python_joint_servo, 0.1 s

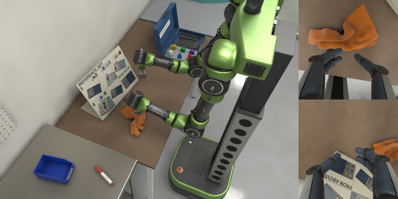R joints -23 20 90 -45 -106 -108, 559 -104 158, -4 -8 -100, -44 90 -5, 36, tips 0 -27 146, 12 26 147, -12 26 147. L joints 2 -1 108 46 -92 114, 475 140 112, 1 -13 -99, 31 -94 13, 28, tips 0 23 146, 12 -22 147, -12 -22 147. Torso joints 696. Base. Camera 48 952 1363, 25 -57 -78, -92 -40 -1
right.servo_j([-0.410, 0.343, 1.573, -0.791, -1.845, -1.891])
right.gripper.move(0.036)
right.move_thumb(0.000, -0.027, 0.146)
right.move_index(0.012, 0.026, 0.147)
right.move_middle(-0.012, 0.026, 0.147)
left.servo_j([0.043, -0.020, 1.883, 0.799, -1.597, 1.991])
left.gripper.move(0.028)
left.move_thumb(0.000, 0.023, 0.146)
left.move_index(0.012, -0.022, 0.147)
left.move_middle(-0.012, -0.022, 0.147)
torso.move(0.696)
base.move(0.000, 0.000, 0.000)

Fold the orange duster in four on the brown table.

right.move_thumb(0.000, -0.028, 0.146)
left.servo_j([0.135, -0.025, 1.870, 0.761, -1.625, 1.941])
